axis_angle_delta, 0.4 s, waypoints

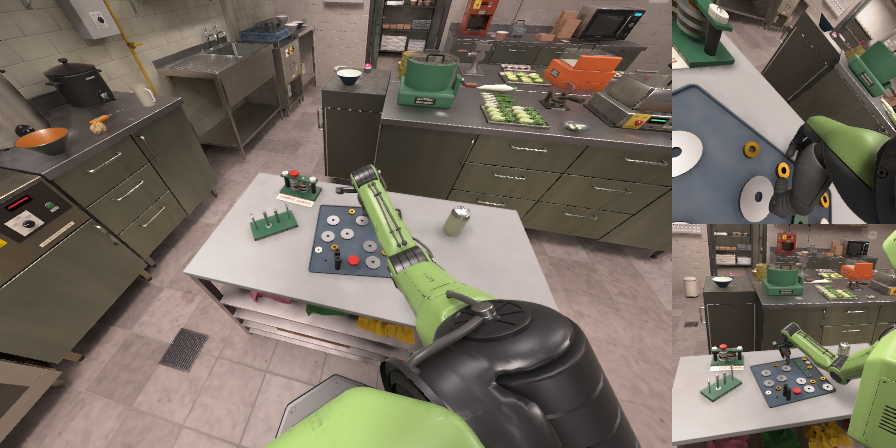R 598 -424 29, -19 -7 -98, 81 -58 -11, 19, tips 17 23 106, 17 71 108, 6 44 74, -10 40 66. Head -28 49. Camera 119 -37 633, 58 -31 -75, -48 -88 0

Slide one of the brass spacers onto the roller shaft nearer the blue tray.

position: 0.2 -0.5 -0.6; rotation: -0.54 -0.37 0.76 0.8; gripper: 2.0; thumb: 0.0 0.0 0.0; index: 0.0 0.0 0.0; middle: 0.0 0.0 0.0; ring: 0.0 0.0 0.0
